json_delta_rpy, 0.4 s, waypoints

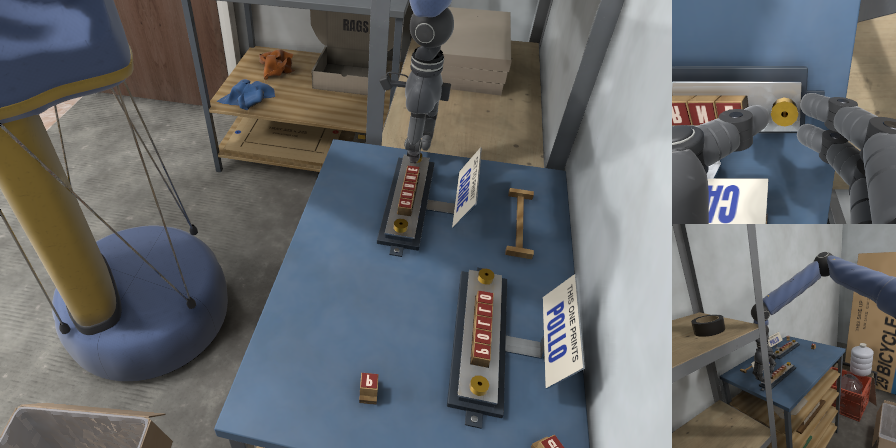R 623 -595 65, 0 0 -100, 71 70 0, 26, tips 0 -25 176, 15 24 178, -15 24 178. Base. Camera 34 -1345 761, 33 63 -70, 88 -47 -1

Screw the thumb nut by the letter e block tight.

{"arm": {"position": {"x": 1.3, "y": -0.9, "z": 0.2}, "rotation": {"roll": 0.2, "pitch": 0.0, "yaw": 45.3}, "thumb": {"thumb_x": 0.0, "thumb_y": -0.7, "thumb_z": -0.1}, "index": {"index_x": 0.0, "index_y": -0.4, "index_z": -0.1}, "middle": {"middle_x": 0.0, "middle_y": -0.1, "middle_z": -0.1}}}
